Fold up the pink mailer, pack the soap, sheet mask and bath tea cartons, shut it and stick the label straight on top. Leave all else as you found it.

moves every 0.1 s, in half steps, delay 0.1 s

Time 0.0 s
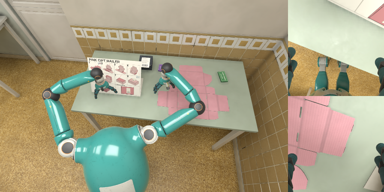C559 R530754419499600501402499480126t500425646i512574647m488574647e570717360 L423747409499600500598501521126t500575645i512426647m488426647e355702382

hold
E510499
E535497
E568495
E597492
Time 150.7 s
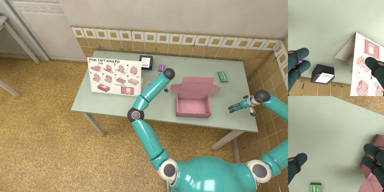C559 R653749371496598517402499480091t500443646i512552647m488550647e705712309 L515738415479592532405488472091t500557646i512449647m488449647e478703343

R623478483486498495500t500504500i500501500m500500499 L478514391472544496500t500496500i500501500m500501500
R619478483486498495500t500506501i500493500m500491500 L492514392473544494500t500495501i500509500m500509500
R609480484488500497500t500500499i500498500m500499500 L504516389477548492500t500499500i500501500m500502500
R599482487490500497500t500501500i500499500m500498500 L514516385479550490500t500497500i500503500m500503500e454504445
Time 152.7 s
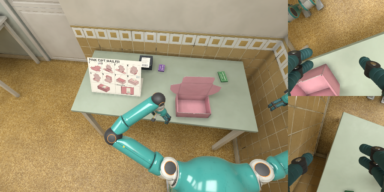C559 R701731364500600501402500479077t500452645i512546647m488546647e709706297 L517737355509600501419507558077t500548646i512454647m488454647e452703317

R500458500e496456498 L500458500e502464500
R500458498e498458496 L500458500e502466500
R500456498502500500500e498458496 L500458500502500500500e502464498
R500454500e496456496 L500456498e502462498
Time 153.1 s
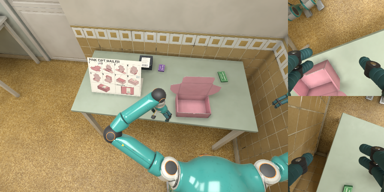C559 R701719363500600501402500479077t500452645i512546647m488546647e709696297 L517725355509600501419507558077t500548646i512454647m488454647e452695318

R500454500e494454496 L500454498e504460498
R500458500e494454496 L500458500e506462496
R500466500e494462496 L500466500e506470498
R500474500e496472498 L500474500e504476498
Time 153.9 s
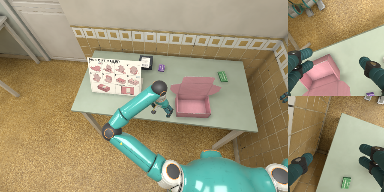C559 R701703364499600502402500479077t500452645i512546647m488546647e706680296 L517710355509600501419507558077t500548646i512454647m488454647e454682316

R500510504 Le504506504
hold
hold
hold
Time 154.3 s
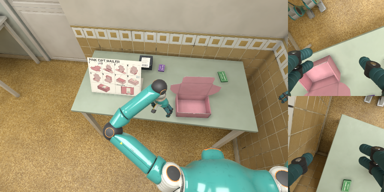C559 R701705364500600499402500479077t500452645i512546647m488546647e705679297 L517711355509600499419508557077t500548646i512454647m488454647e455683317

hold
B502502503
B507505509
B513509515
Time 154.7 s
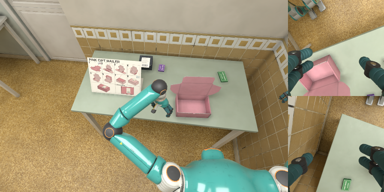C559 R700704365500600500402500479077t500452645i512546647m488546647e704678298 L516710355509600500418508557077t500548646i512454647m488454647e455682317

B519513522
B524517528
B529520534
L498500502 B533524540
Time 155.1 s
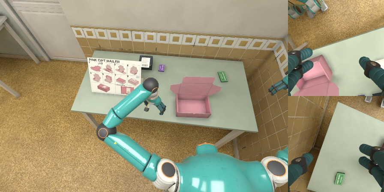C559 R688704381500600500404500472077t500452645i512546647m488546647e696678314 L505710359509600500415508552077t500548646i512454647m488454647e446682317

B537527545
B541530550
B544533554
B547535558
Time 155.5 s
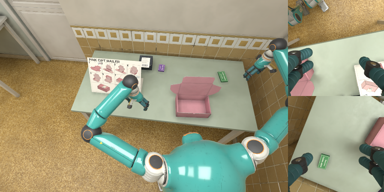C559 R658704411500600500409500460077t500452645i512546647m488546647e676678346 L480710365509600502409508540077t500548646i512454647m488454647e427682315

B550537560
B551539563
B552540565
B554541566
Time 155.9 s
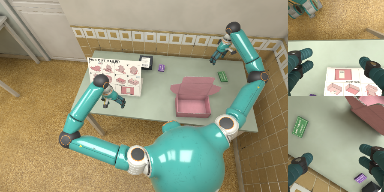C559 R618704442500600500416500445077t500452645i512546647m488546647e641678386 L449710368509600503403508525077t500548646i512454647m488454647e402682309

B554541566
B554541566
B553540566
B552539564
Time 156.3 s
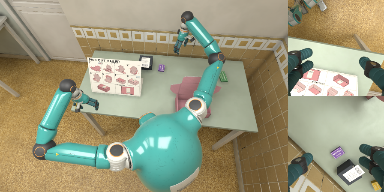C559 R560704471500600500429500429077t500452645i512546647m488546647e594678420 L410710364508600505400508504077t500548646i512454647m488454647e377682296

B550538561
B548536559
B545534556
B542531551
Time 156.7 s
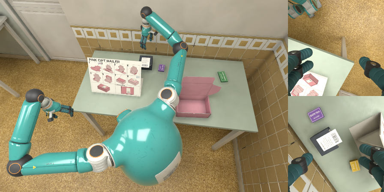C559 R494704488500600500446500416077t500452645i512546647m488546647e545678444 L371710352507600506402508483077t500548646i512454647m488454647e355682280

B538528546
B534525542
B530522537
B525518530
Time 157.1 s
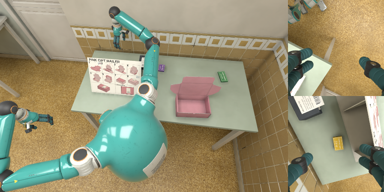C559 R448704492500600500459500409077t500452645i512546647m488546647e505678455 L347710338506600507405508468077t500548646i512454647m488454647e342682265

B520514524
B515510518
B510506511
B504502505
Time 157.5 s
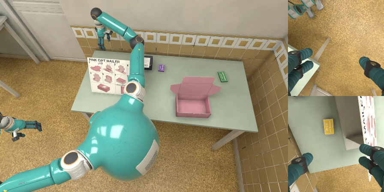C559 R424704490500600500466500406077t500452645i512546647m488546647e484678458 L334710329505600508408508461077t500548646i512454647m488454647e335682257

hold
hold
hold
hold
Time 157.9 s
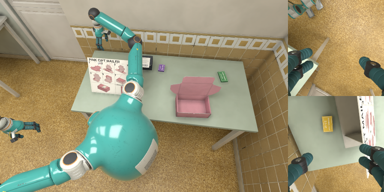C559 R422704490500600500467500406077t500452645i512546647m488546647e482678459 L334710328505600508409508460077t500548646i512454647m488454647e335682256

hold
hold
hold
R520520515e520494498
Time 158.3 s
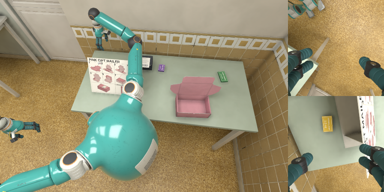C559 R422704490500600500467500406077t500452645i512546647m488546647e482678459 L334710328505600508409508460077t500548646i512454647m488454647e335682256

R541542530500498500500e545500495
R553556536e551508496
R554568538500498500500
R537570528
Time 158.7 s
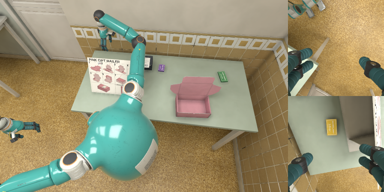C559 R429712496500600500468500405077t500452645i512546647m488546647e489679458 L334710328505600508409508460077t500548646i512454647m488454647e335682256

R519574513
R507586503
R502596499
R500604497
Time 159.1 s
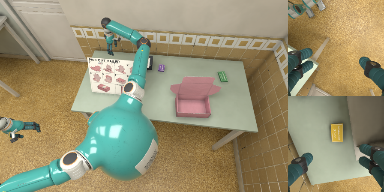C559 R434727500500600501468500405077t500452645i512546647m488546647e496682458 L334710328505600508409508460077t500548646i512454647m488454647e335682256

R499604498498498501500
R498602497
R499596496
R500582497
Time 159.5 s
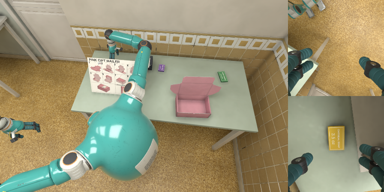C559 R434752499500600500469500405077t500452645i512546647m488546647e497689459 L334710328505600508409508460077t500548646i512454647m488454647e335682256

R502564499
R500534500
R499510498
hold
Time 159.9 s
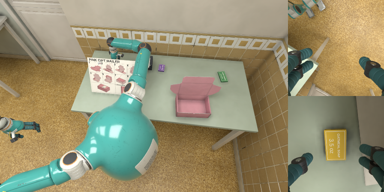C559 R434766499500600500469500405077t500452645i512546647m488546647e496694459 L334710329505600508409508460077t500548646i512454647m488454647e335682256

hold
hold
Re497486500
Re493476500
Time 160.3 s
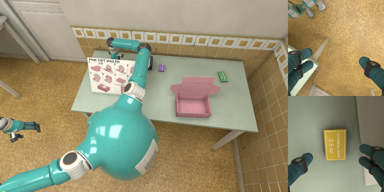C559 R434766499500600500469500405077t500452645i512546647m488546647e496694459 L334710328505600508409508460077t500548646i512454647m488454647e335682256

Re490474500
R500500500e490476500
Re493482500
Re493484500
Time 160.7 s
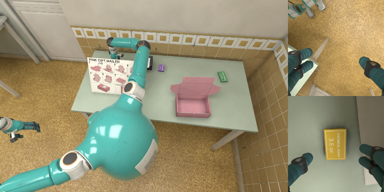C559 R434766499500600500469500405077t500452645i512546647m488546647e495688459 L334710328505600508409508460077t500548646i512454647m488454647e335682256

Re492478499
Re492480499
Re487478499
hold
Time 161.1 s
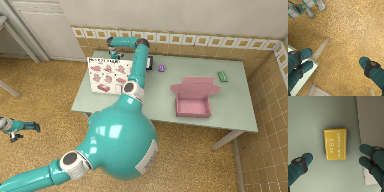C559 R434766499500600500469500405077t500452645i512546647m488546647e493684459 L334710328505600508409508460077t500548646i512454647m488454647e335682256

Re493482497
hold
hold
hold
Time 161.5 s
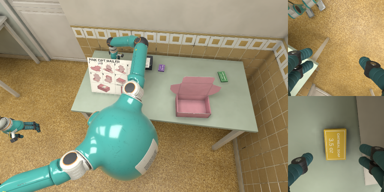C559 R434766499500600500469500405077t500452645i512546647m488546647e491681458 L334710328505600508409508460077t500548646i512454647m488454647e335682256

hold
hold
R495542506500504500500t500503500i500498499m500497500
R488584511t500504500m500498500
R490588507499502498500t500510500i500493500m500493500e463536510
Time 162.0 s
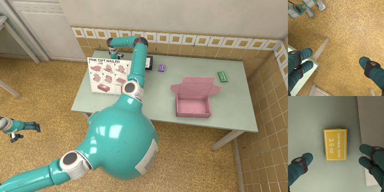C559 R434767499499600500469500405077t500452645i512546647m488546647e490682459 L334710328505600508409508460077t500548646i512454647m488454647e335682256

R497566502t500506500i500494500m500494500e475526506
R500540500t500512500i500488500m500488500e487516502
R502522499t500512500i500488500m500488500
R500508500i500489500m500488500
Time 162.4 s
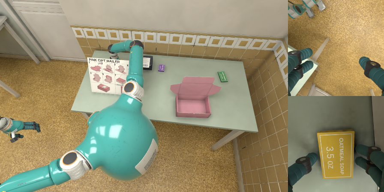C559 R432785500501600499467500406059t500462645i512538647m488539647e483689461 L334710328505600508409508460077t500548646i512454647m488454647e335682256

Rt500504499i500497499m500497499
Rt500512497i500492498m500492498
Rt500519495i500486497m500487497
Rt500519495
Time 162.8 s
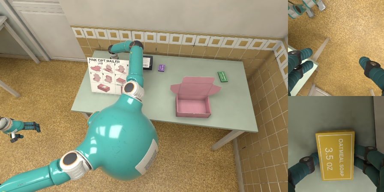C559 R432786500500600500467500406050t500467645i512534646m488534646e483689461 L334710328505600508409508460077t500548646i512454647m488454647e335682256

Rt500520495i500483497m500484497
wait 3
R500474500
R500446500
R498422501
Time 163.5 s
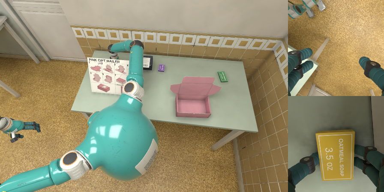C559 R432782500500600500467500406049t500467645i512534646m488534646e484689461 L334710329505600508409508460077t500548646i512454647m488454647e335682256

R500412500
R500400500
R498390501e521458488
R498382501
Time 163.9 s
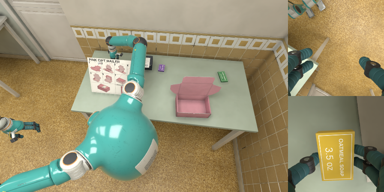C559 R432762500500600500467500406049t500467645i512534646m488534646e489681459 L334710328505600508409508460077t500548646i512454647m488454647e335682256

R500382500
R500384500
R499386498
R493386490500498500500
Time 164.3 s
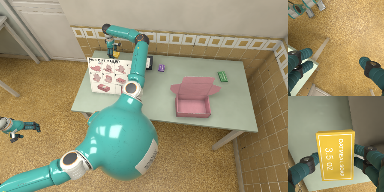C559 R432739500500600500467500406049t500467645i512534646m488534646e493674456 L334710328505600508409508460077t500548646i512454647m488454647e335682256

R487388478502496499500e492468489
R480394458502492499500e492464489
R473404441499486498500
R467438430499482498500
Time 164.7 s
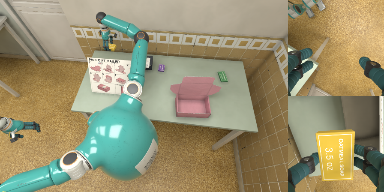C559 R429711493500600501472501404049t500467645i512534646m488534646e492667454 L334710328505600508409508460077t500548646i512454647m488454647e335682256

R462468426500480500500
R458488417498474501500
R454494405497466500500
R451496397499462498500
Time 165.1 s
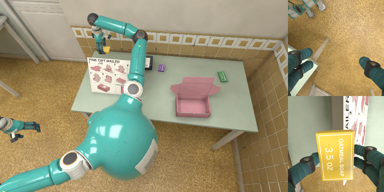C559 R421704475500600500490500401049t500467645i512534646m488534646e490664453 L334710329505600508409508460077t500548646i512454647m488454647e335682256

R446496393500462500500e468482496
R445498395498464501500e462478495
R447500398497466500500e450482496
R446504396498468501500e449482494
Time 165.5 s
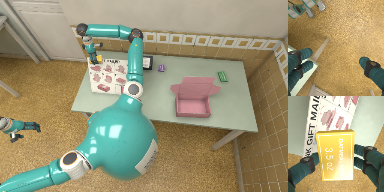C559 R409704452500600501519501402049t500467645i512534646m488534646e484661453 L334710328505600508409508460077t500548646i512454647m488454647e335682256

R445512395498468501500
R441512393498468501500
R438520389497468500500e415488484
R437522388498466501500e411484475
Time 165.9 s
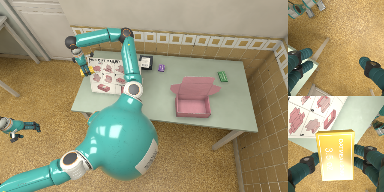C559 R396707428500600500542500409049t500467645i512534646m488534646e469658451 L334710328505600508409508460077t500548646i512454647m488454647e335682256

R438524389500466500500
R438524392500468500500
R439526394498470501500e407500459
R442526399498470501500e412502452
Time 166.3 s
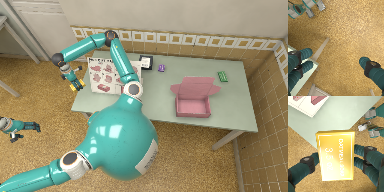C559 R383712403501600501564500423049t500467645i512534646m488534646e448656444 L334710328505600508409508460077t500548646i512454647m488454647e335682256

R445526406498472501500e418506450
R450526416498476501500e424510449
R455522424498478501500e434510449
R462514433500480503500
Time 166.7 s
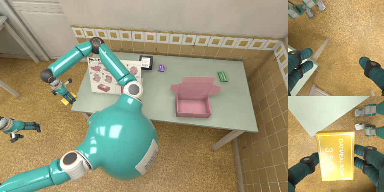C559 R371718383501600500578500437049t500467645i512534646m488534646e429657433 L334710328505600508409508460077t500548646i512454647m488454647e335682256

R472514447500484500500
R485508472500492500500
R494502492
hold
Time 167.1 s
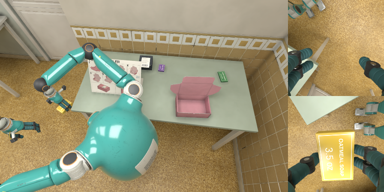C559 R366720373501600501583500445049t500467645i512534646m488534646e420659425 L334710328505600508409508460077t500548646i512454647m488454647e335682256

R501500502498500501500
hold
B499500499
B495497492
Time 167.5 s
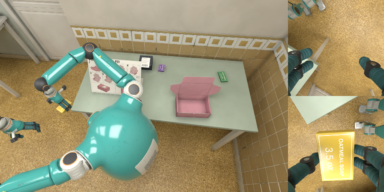C559 R366720374500600500583500445049t500467645i512534646m488534646e420659425 L334710328505600508409508460077t500548646i512454647m488454647e335682256

B486492480
B476487466
B467482453
B460478443
